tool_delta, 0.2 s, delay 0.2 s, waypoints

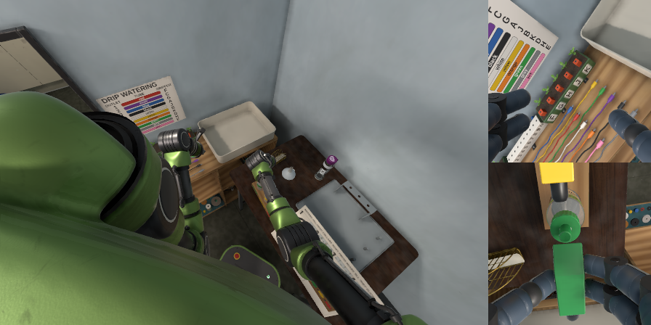R 96 854 464, -10 98 19, -89 0 -46, 17, tips 0 -17 145, 12 17 146, -12 16 147. L -235 631 488, -32 62 72, 72 65 -25, 66, tips 0 42 145, 12 -41 147, -12 -41 146. Base. Camera 1069, 0 86 52, 100 0 0

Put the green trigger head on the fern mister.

R504499500500500500486t500523490i500478490m500476489 L500500500500500500501t500501500i500500500m500500500 B500500500
